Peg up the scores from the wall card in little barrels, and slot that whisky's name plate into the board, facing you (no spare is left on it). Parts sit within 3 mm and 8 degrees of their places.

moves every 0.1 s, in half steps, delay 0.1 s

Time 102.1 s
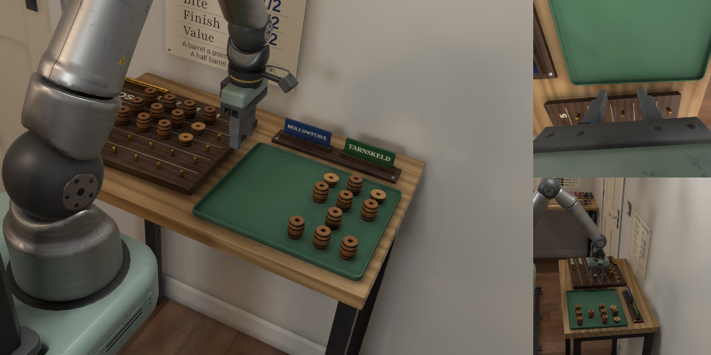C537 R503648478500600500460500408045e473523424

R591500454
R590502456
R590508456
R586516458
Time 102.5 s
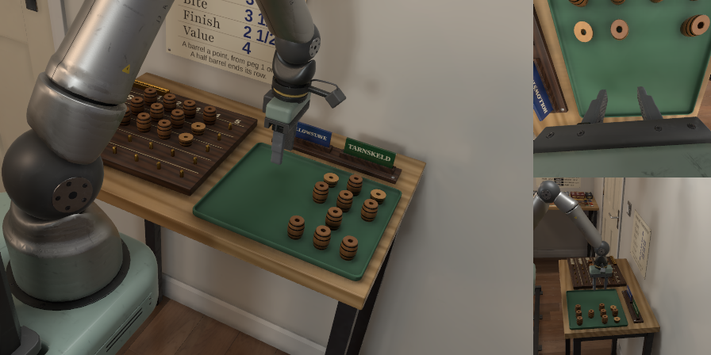C537 R520648470500600500460500408045e481524420

R579522460
R563524468
R544524479
R524518488
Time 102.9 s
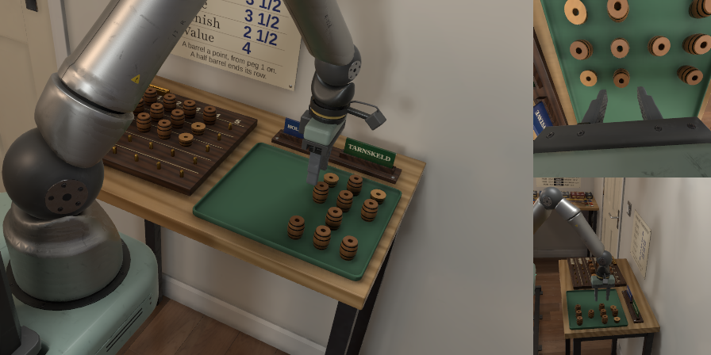C537 R538653461500600500460500408045e491529418

R508508496
hold
hold
R500516500
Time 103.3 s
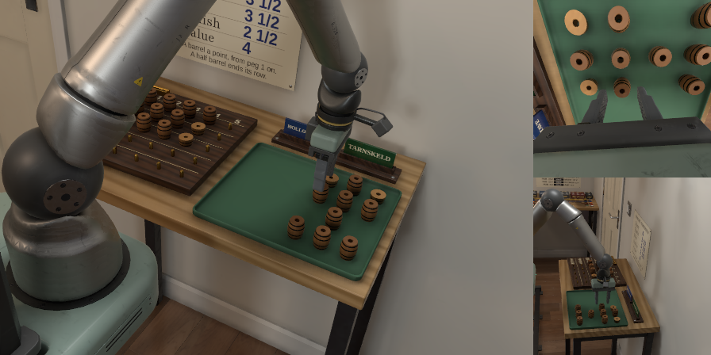C537 R540655460500600500460500408045e494531418

R500534500
R499538502
R499532502
R498522499
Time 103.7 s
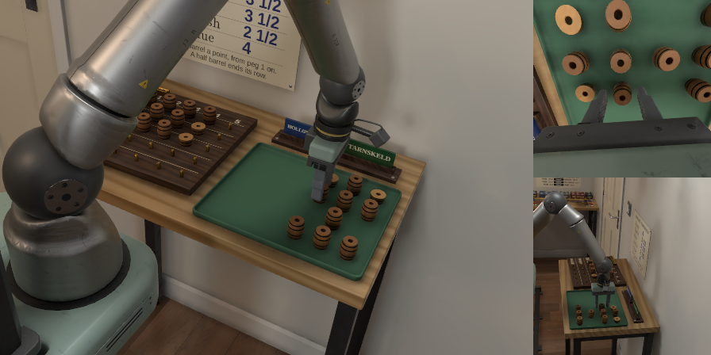C537 R540661460500600500460500408045e496533420

R500512500
hold
R500502500
hold
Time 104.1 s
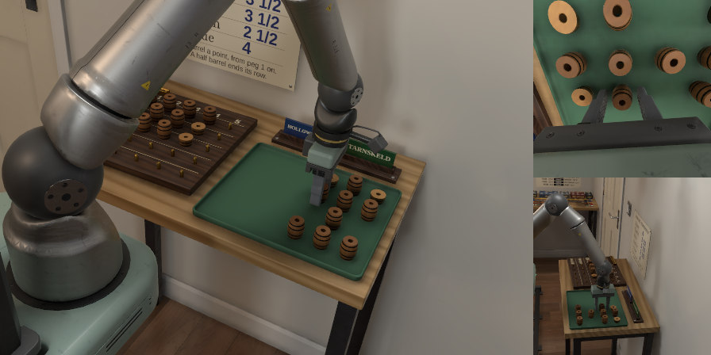C537 R540664460500600500460500408045e498535421

hold
R500500500500500500460
R500500500500500500460
R500500500500500500463
hold
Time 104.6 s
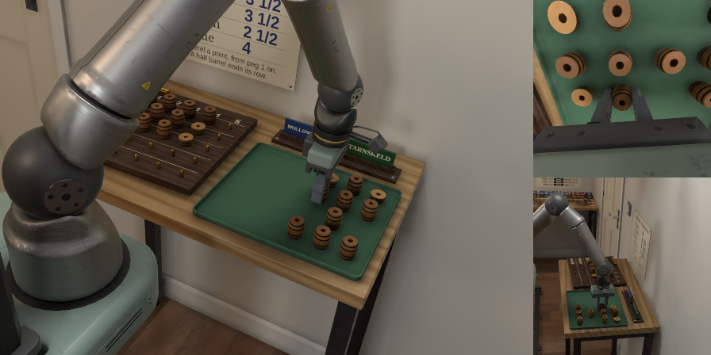C537 R540664460500600500460500408028e498535421

R500496500
R500484500e487492500
R499468502
R493450502
R486438505
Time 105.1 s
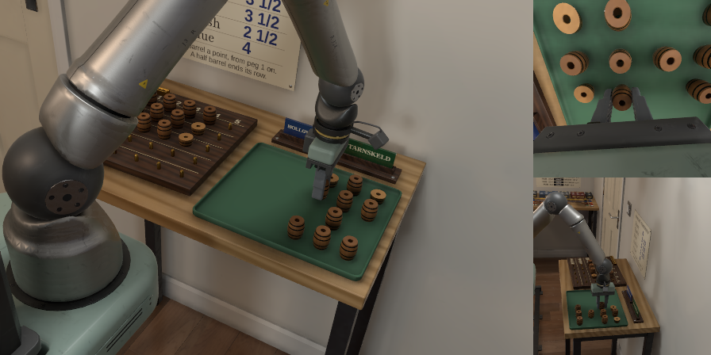C537 R540660460500600500460500408028e495533420

R463440512
R437450522
R415466531
R405480535
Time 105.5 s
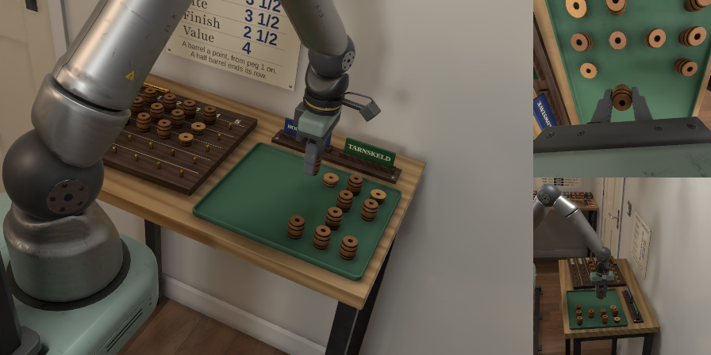C537 R532648463500600500460500408028e486526417

R402492535
R400498534
R399500535
R399500535
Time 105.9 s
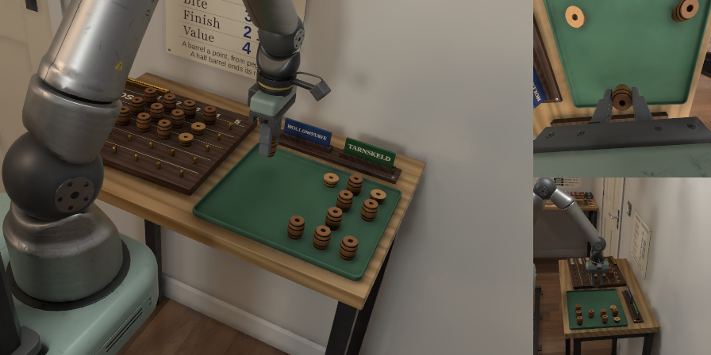C537 R511645470500600500460500408028e475521418

R399500535
R402500535
R402500535
R399500535
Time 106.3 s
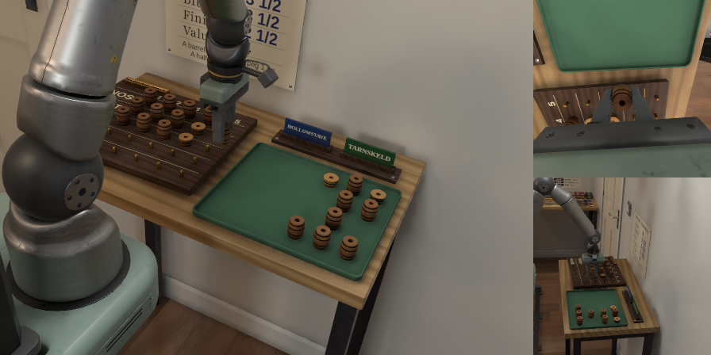C537 R491645477500600500460500408028e466519421

R399500535
R402500535
R402500535
R399500535
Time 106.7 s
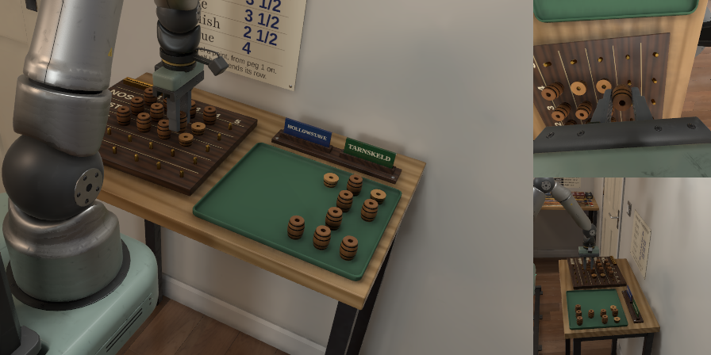C537 R466645485500600500460500408028e458519425

R399502535
R402506535
R410508531
R421512527
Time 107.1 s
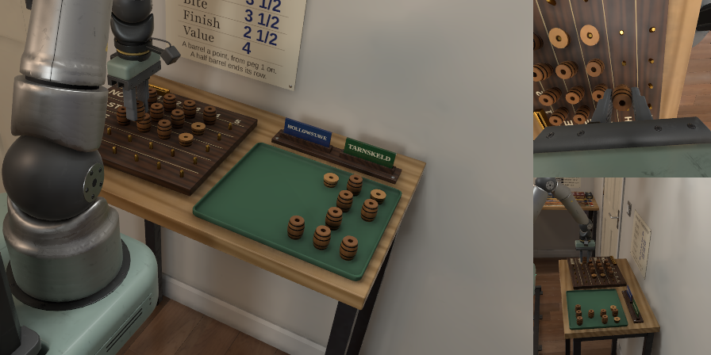C537 R444646493500600500460500408028e451521431

R443512521
R463510515
R484506505
hold
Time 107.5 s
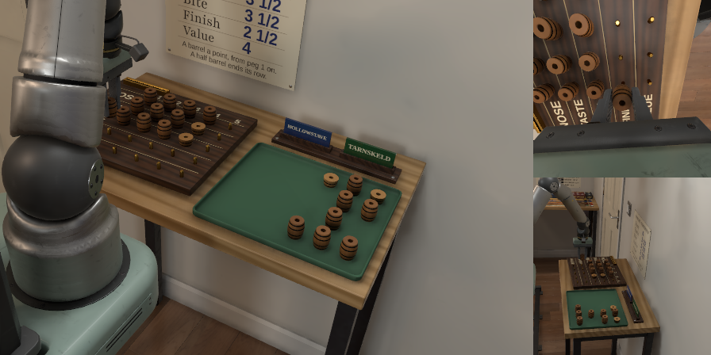C537 R431648498500600500460500408028e446524437

hold
hold
R500516500
R500532500
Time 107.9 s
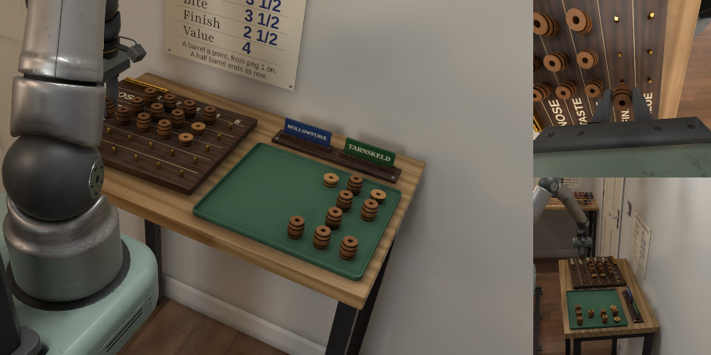C537 R430648498500600500460500408028e446524437

R500534500
R500528500
R500524500
R500524500e493510515
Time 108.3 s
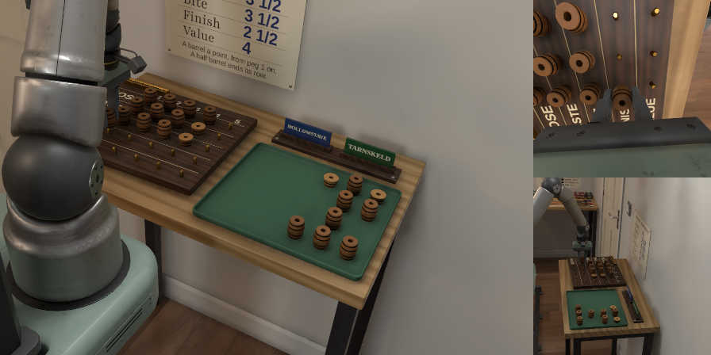C537 R430655498500600500460500408028e446527441

R500518500e493508512
R500514500e495506509
Re499502504
hold
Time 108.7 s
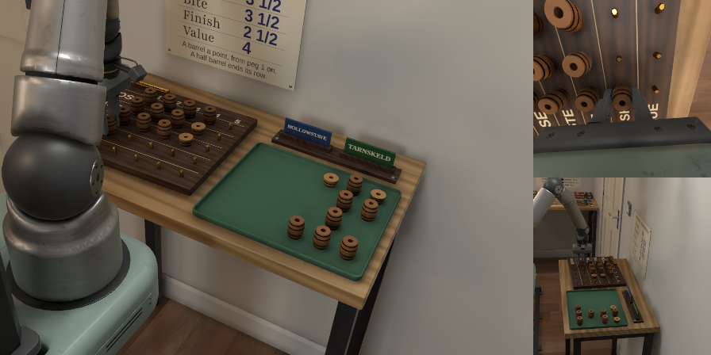C537 R430659498500600500460500408028e445529444

hold
hold
R500500500500500500512
hold
hold
